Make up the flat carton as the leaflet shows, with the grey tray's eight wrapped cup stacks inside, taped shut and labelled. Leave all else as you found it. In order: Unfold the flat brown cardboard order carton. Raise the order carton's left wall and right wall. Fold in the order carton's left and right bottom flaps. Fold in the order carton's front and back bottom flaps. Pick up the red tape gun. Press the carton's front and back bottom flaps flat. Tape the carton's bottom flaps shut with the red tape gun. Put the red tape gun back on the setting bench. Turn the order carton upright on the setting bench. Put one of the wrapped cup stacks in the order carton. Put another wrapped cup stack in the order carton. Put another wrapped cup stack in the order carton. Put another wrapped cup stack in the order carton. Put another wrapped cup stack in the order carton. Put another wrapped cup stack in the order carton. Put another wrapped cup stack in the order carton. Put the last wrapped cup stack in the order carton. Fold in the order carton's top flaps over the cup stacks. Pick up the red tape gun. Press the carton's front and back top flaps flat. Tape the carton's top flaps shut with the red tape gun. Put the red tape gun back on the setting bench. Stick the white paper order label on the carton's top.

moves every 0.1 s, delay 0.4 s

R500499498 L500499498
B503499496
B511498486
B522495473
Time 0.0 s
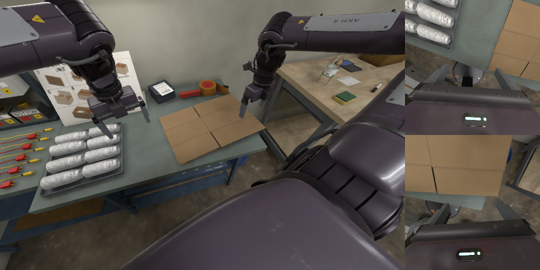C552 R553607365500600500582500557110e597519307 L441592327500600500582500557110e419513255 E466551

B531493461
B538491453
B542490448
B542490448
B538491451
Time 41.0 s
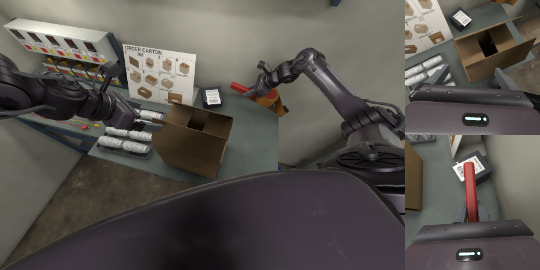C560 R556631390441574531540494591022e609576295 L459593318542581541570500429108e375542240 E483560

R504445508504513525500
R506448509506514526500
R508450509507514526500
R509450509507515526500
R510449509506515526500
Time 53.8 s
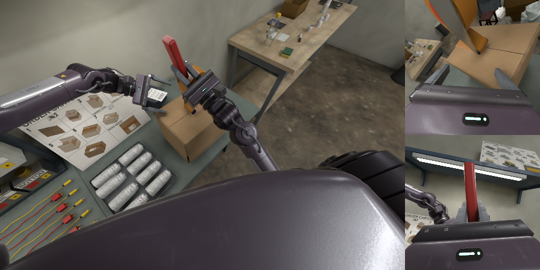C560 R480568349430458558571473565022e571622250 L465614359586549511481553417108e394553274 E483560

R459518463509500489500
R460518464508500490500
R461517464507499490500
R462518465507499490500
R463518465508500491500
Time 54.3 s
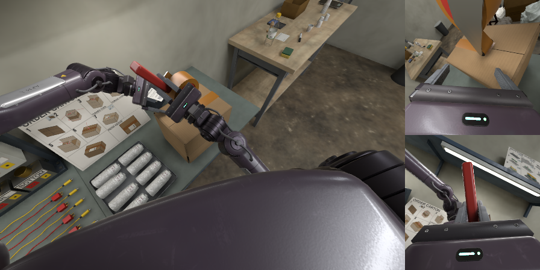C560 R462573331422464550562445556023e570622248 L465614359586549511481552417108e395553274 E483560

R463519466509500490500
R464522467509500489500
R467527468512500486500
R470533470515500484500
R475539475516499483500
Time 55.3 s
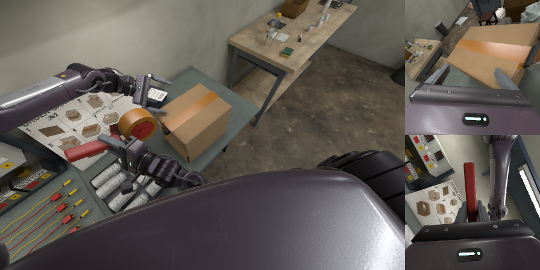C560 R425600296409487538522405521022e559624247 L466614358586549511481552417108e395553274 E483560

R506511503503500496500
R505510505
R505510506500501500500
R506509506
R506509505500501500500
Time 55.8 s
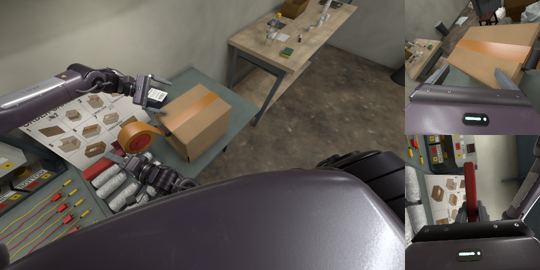C560 R422617294407498536503400502022e561624249 L466614358586549511481553417108e395553274 E483560

R505507506499501501500
R505494506495501505500
R506479506491501510500
R511467510486501515500
R517459515482501519500
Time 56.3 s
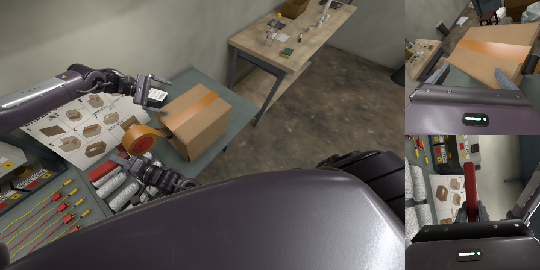C560 R423623294407498536504400504022e561624249 L466614359587549512481553417108e395553274 E483560

R523455520480500522500
R527456524480500523500
R528456526480500524500
R528458526480501523500
R522471520486500515500
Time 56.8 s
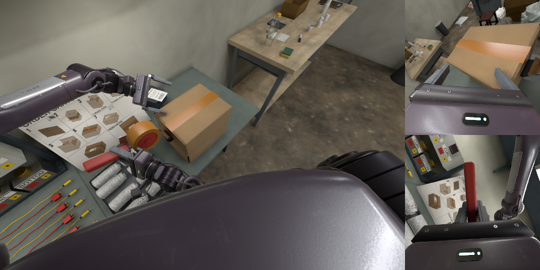C560 R428608299410483540531410530022e562623244 L465614358586549511481552417108e395553274 E483560

R516486514493500508500e499500495
R513494512497500504500
R511496510499500502500
R507498506
hold
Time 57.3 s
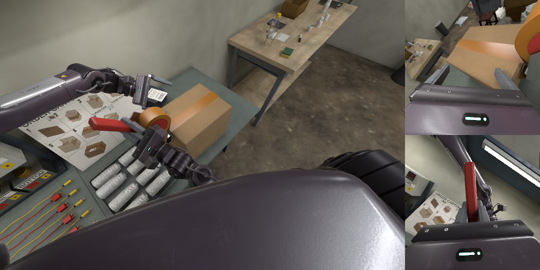C560 R441589312420466549559442556022e562622239 L465614358586549511481553417108e395553274 E483560

R502501502502501498500
hold
R502501501
Re507501511
Re511501519
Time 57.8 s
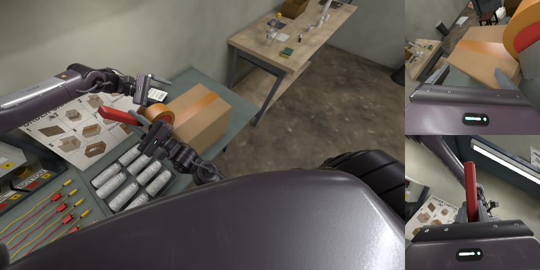C560 R445587315422464550562448559022e563622238 L466614359587549512481553417108e395553274 E483560

R501499500e510501520
R495493495501501499500e500502510
R491483491498501502500 L499507498
R499467498495500505500 L495498497
R511454509494500507500 L491487497
R519448516494500507500 L489478497
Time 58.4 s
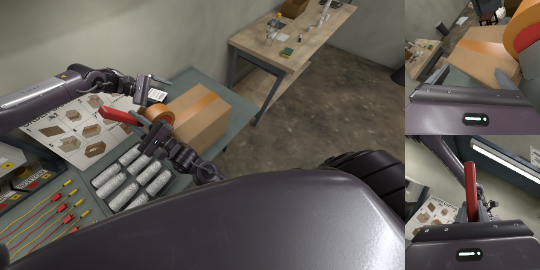C560 R445587315422464551562448559022e565623244 L465614358586549511481553417108e395553274 E483560

R525451520494500508500 L490474495
R534465527494500508500 L491481490
R541481534495500507500 L491489487
R544490539495500506500 L491494486
R546492541495500506500 L490495485
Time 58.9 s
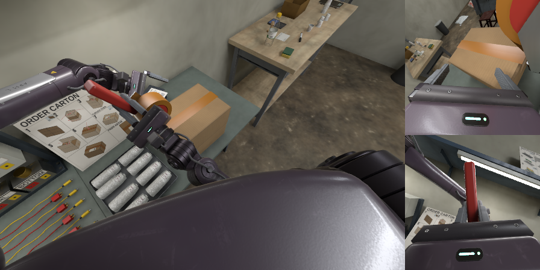C560 R449566318426461555567462564022e559623243 L461608357586550512481553417110e392548269 E483560

R546494541495500506500 L489495484
R545494540495501505500 L490495484
R543496539494501504500 L490496483
R539500536493500502500e515495517 L488499482499499499470
R528513530489499493500e519493520 L485504479497496498500
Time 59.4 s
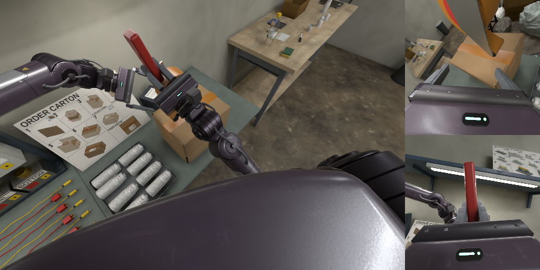C560 R471558339431459560571479567022e569622252 L455603350586550513481553417110e385546261 E483560

R516526524484499485500e525489526 L483510475494493497500
R509533520481499480500e527485534 L481514472493492496500
R507536517480498477500e525480542 L480516472493492496500
R508537517480498476500 L480516472492491496500
R509537517479498477500 L481516472492491496500
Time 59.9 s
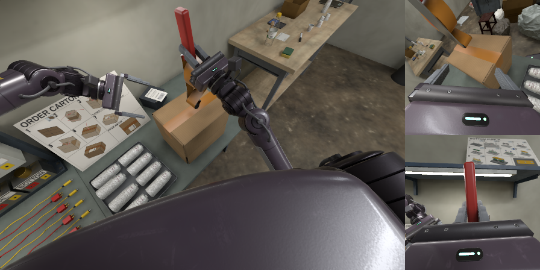C560 R490561359430472566570489570022e580619262 L447603340586549515486551415110e378547249 E483560

R509537515479497477500 L481516472493492496500
R511540515480497475500 L480516472493492496500
R511539514480496476500e494460553 L480516473492491496500
R510537512480497477500e493453551 L481515473492491496500
R512533511481498477500e490450546 L482514474493492497500
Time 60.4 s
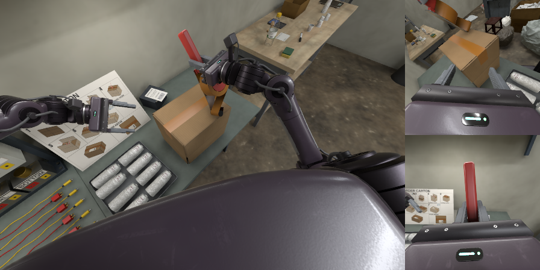C560 R493579368427523564564491576022e589608282 L438611327586545522502540408080e373551235 E483560

R512528510482498479500e484451540 L483513475494493497500
R510523508484498481500e484449535 L485512477495493497500
R509520507486498483500e484448529 L487511480495494497500
R509512505491499488500e486462519 L491507487496496498500
Re491482509 L497502495
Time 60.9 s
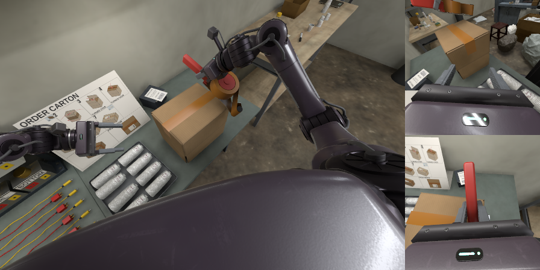C560 R499603377448576539556496583022e586581312 L426621311585543531522524405080e372553216 E483560

L501500498
hold
R501498499499500499500
R501498499
hold
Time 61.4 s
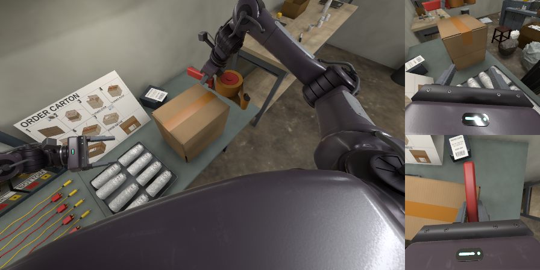C560 R503611380464590524554499584022e583566319 L421625304584541535530517406080e372553210 E483560

L501499498
L501498497
hold
hold
hold
